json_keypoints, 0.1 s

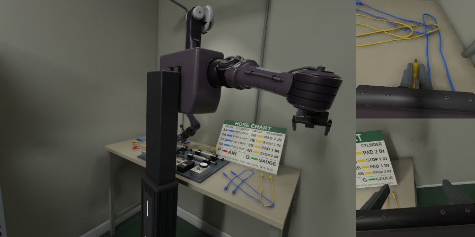R 479 -379 1169, 68 19 -71, 26 -97 0, 110. L 414 601 866, -8 81 -58, 99 10 0, 12. Base. Camera -515 -684 1339, 58 80 -16, 81 -58 4
{"right": {"points": [396.8, -400.9, 1253.6, 462.0, -315.9, 1169.1, 495.8, -441.4, 1168.9]}, "left": {"points": [424.3, 503.6, 936.2, 430.0, 602.2, 866.2, 398.6, 598.9, 866.2]}, "base": [0.0, 0.0, 0.000]}

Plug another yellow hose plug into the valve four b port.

{"right": {"points": [397.0, -399.9, 1254.0, 462.2, -314.9, 1169.5, 496.0, -440.5, 1169.3]}, "left": {"points": [423.8, 503.7, 958.1, 423.5, 601.1, 887.3, 403.6, 599.0, 887.3]}}
